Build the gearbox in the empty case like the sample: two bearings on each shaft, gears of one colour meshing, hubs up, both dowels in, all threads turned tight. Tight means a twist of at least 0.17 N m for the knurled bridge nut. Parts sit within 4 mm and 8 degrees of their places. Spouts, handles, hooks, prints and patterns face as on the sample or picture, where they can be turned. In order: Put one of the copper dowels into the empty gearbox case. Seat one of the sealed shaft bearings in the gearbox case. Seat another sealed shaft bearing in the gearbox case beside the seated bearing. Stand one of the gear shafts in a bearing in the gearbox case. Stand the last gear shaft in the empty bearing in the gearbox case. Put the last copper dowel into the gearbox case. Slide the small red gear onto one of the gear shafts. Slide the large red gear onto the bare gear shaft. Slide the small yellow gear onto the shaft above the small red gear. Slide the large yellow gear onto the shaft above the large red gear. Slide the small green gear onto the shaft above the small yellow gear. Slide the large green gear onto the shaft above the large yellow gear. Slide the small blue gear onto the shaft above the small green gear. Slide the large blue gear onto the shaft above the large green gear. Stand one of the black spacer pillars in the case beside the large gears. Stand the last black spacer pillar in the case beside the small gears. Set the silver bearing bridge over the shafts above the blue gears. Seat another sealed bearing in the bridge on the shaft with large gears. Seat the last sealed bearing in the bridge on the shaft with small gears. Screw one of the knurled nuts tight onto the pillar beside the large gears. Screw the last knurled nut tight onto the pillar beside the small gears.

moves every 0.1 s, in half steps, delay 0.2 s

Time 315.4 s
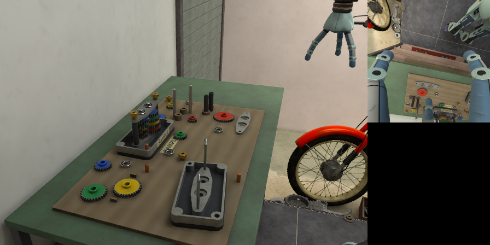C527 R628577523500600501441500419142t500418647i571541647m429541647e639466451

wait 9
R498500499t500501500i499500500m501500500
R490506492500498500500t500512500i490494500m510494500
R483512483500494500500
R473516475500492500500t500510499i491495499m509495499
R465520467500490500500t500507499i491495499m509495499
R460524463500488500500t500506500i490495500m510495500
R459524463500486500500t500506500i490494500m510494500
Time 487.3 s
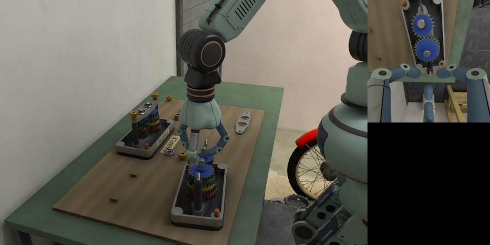C527 R509601417500600499563499422033t500475632i521513632m478512632e570484445

R514494608503518499500
R515498606500520500500
R514500608500520500500
R514500608503518499500
R514502608503518499500
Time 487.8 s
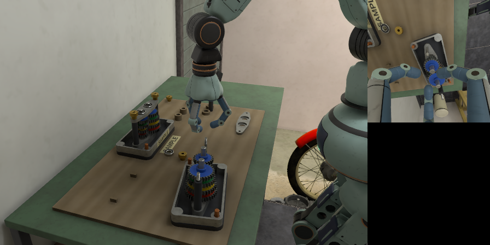C527 R513600444500600498549499413033t500475632i521513632m478512632e574477459

R514504608500520500500
R516506609500520500500
R514504608502518501500
R515504606503518499500
R514506608501520498500
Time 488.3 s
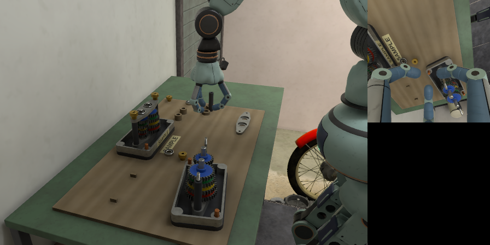C527 R517601475500600498533499406033t500475632i521513632m478512632e577475472

R514506608500520500500
R514506608502518501500
R514506608502518501500
R515508606503520499500
R514510608503520499500
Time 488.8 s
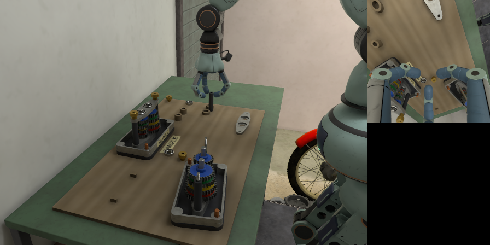C527 R521603505500600498515498401033t500475632i521513632m478512632e577477486

R512512608502518501500
R514514608500518500500
R515514606500518500500
R515518606502518501500
R514524604502520501500
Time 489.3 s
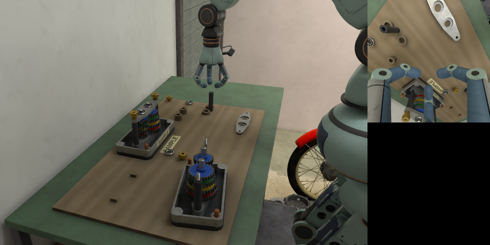C527 R525606535500600498497498400033t500475632i521513632m478512632e577483500

R514532604503520499500
R512538597503516499500
R509544572502512501500
R506546545502508501500
R503528520
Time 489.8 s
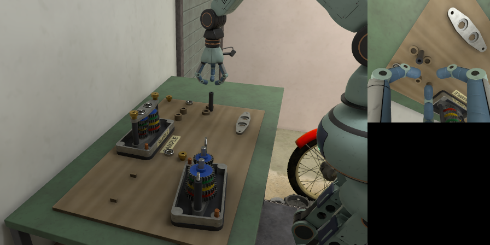C527 R528615561500600498481498402033t500475632i521513632m478512632e575495516

R500510504
R500500500
hold
R500504500
R498524499500502500500
